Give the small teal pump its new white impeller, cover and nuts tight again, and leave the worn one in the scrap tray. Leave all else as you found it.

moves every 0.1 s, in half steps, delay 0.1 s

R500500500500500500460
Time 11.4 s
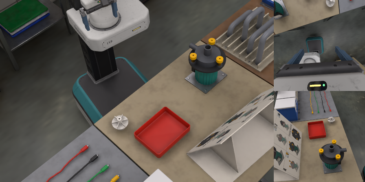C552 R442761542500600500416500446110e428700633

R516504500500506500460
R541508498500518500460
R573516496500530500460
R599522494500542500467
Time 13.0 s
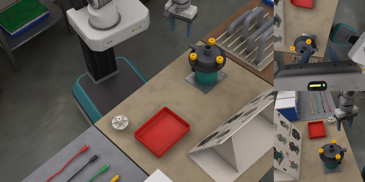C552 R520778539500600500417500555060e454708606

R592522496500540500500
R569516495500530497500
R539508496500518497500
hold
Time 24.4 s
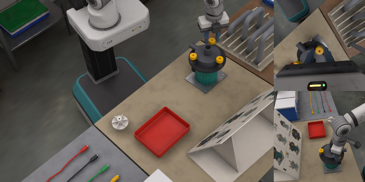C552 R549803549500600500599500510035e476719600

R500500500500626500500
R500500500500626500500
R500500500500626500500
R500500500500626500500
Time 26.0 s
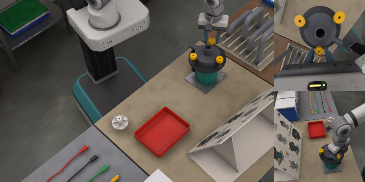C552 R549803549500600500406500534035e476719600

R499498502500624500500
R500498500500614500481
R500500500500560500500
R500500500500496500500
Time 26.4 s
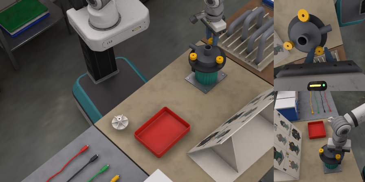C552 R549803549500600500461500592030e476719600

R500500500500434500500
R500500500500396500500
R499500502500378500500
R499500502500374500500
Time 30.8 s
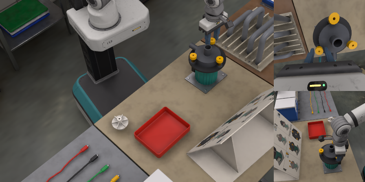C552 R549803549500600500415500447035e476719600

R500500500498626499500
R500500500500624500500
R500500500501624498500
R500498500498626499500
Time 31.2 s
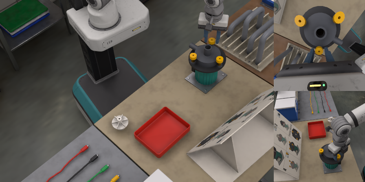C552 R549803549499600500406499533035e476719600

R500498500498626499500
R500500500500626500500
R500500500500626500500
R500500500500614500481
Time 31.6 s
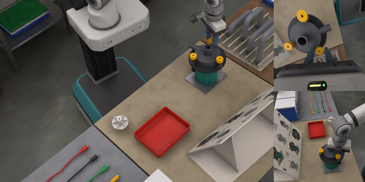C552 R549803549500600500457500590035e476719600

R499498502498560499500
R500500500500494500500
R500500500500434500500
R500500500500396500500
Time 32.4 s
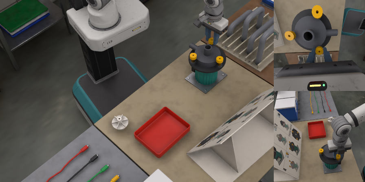C552 R549803549500600500421500561026e476719601

R499500502502374501500
R499500502502374501500
R499500502502374501500
R499500502500374503500
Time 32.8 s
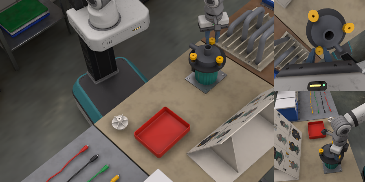C552 R549803549501600500403501476026e476719600

R499500502500376503500
R497500500500376503500
R497500500499374502500
R497500500499374502500
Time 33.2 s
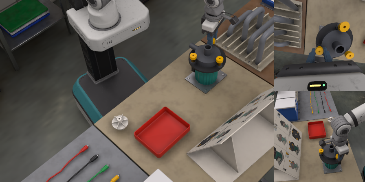C552 R549803549500600500458500409026e476719600

R497500500499374502500
R497500500499374502500
R497500500499374502500
R497500500499374502500
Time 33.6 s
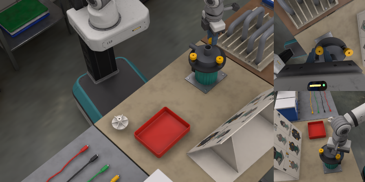C552 R549803549500600501545500411026e476719600

R497500500499376502500
R497500500499376502500
R498500499500374500500
R498500499500374500500
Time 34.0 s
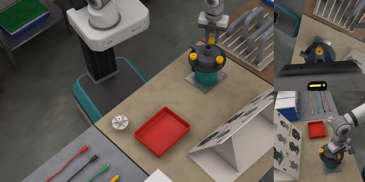C552 R549803549500600500598500479026e476719600

R498500499500374500500
R498500499500382500500
R498500499500424500500
R498500499500470500500
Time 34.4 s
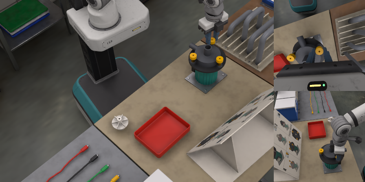C552 R549803549500600500580500560026e476719600

hold
hold
R498500499500516500510
R498500499500538500508
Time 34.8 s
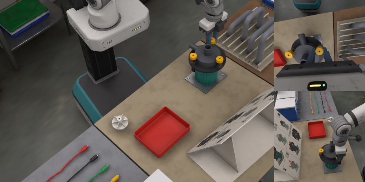C552 R549803549500600500577500563026e476719600

R500498500500574500500
R502498501500604500500
R502500501500622500500
R500500500500626500500
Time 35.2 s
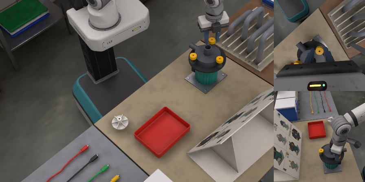C552 R549803549500600501599500511034e476719600

R500500500499626502500
R500498500499624502500
R500500500500624500500
R500500500498626499500
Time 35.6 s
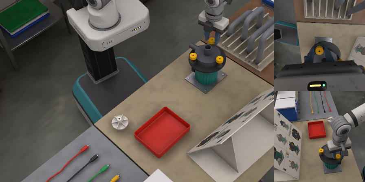C552 R549803549500600500570500429034e476719600

R499500502500626500500
R499498502500626500500
R498500499500626500500
R500500500500624500500
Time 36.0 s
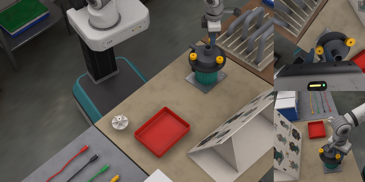C552 R549803549500600500488500401034e476719600

R500500500500624500500
R500498500500626500500
R500500500500626500500
R500500500500626500500
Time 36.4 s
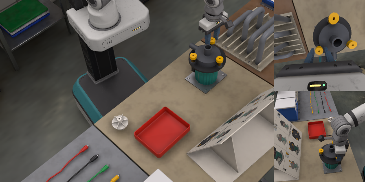C552 R549803549500600500415500448034e476719600

R500500500500624500500
R499498502498624499500
R499500502498626499500
R500500500500626500500
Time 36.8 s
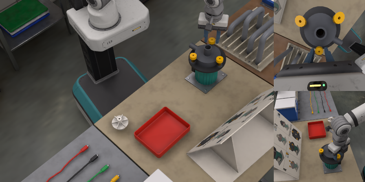C552 R549803549500600500406500533034e476719600

R500500500500626500500
R500500500500624500500
R499498502498624499500
R500498500500614500481
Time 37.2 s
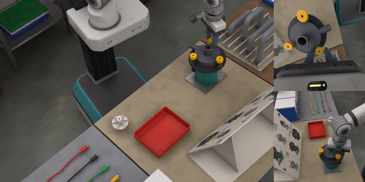C552 R549803549500600500457500590034e476719600

R500500500500560500500
R500500500500496500500
R500500500500434500500
R500500500500396500500
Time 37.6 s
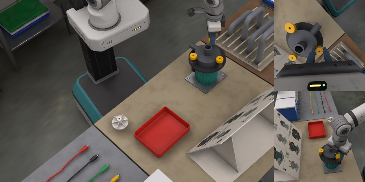C552 R549803549500600500495500600026e476719600

R500500500500378500500
R500498500500374500500
R500498500500374500500
R499498502500374500500
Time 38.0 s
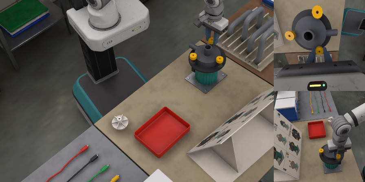C552 R549803549500600500428500569026e476719600

R499498502500374500500
R499498502500374500500
R499498502502374501500
R499498502502376501500
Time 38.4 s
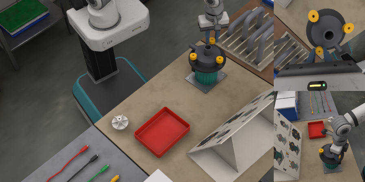C552 R549802549500600500403500476026e476719601

R499496502500376500500
R499496502500374500500
R497496500500374500500
R497496500500374500500
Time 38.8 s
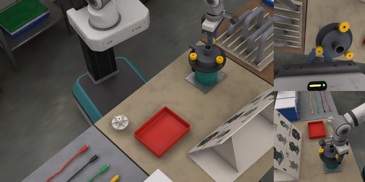C552 R549802549500600500458500409026e476719600

R497496500499374502500
R497496500499374502500
R497496500499376502500
R497494500499376502500
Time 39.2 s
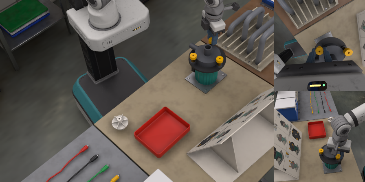C552 R549802549500600500545500411026e476719601

R497494500499374502500
R497494500500374500500
R498494499500374500500
R498498499500374500500
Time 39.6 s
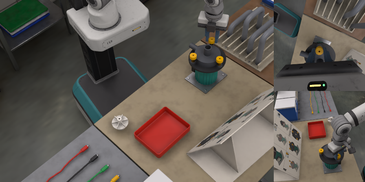C552 R549802549500600500598500479026e475719601

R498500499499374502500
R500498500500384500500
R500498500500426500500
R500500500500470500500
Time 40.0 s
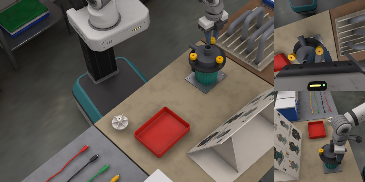C552 R549801549500600500580500559026e476719601

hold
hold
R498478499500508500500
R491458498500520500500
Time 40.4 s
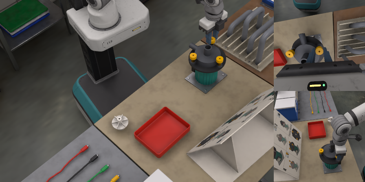C552 R549801549500600500577500564026e476719601

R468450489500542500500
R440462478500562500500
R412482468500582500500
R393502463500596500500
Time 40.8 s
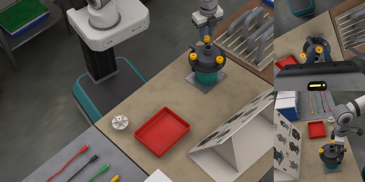C552 R540793546500600500594500534024e470715602

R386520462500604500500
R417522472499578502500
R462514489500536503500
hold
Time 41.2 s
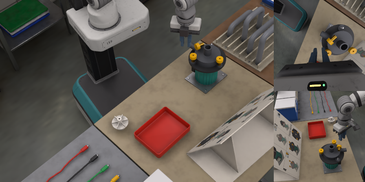C552 R521796539500600500596500474015e459710602

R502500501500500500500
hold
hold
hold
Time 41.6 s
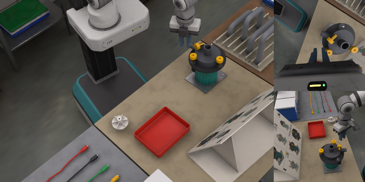C552 R521796539500600500596500473015e459710602

hold
hold
R503498500502508494520
R506498499507516488500
R506496499515528479500
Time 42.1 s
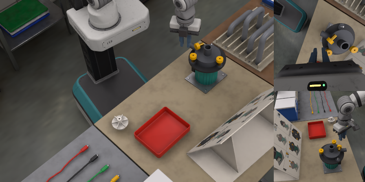C552 R522796539502600501596499471015e459710602

R510494501523536470500
R514492499529544465500
R516494500534546463500
R516498500539546465500
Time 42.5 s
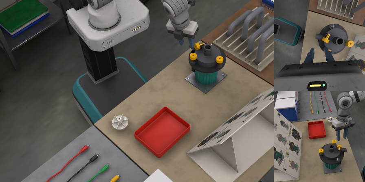C552 R524795539522597513584488448035e455710600

R516498500541546466500
R515500497543542471500
R511500499540534474500
R508500499532526480500
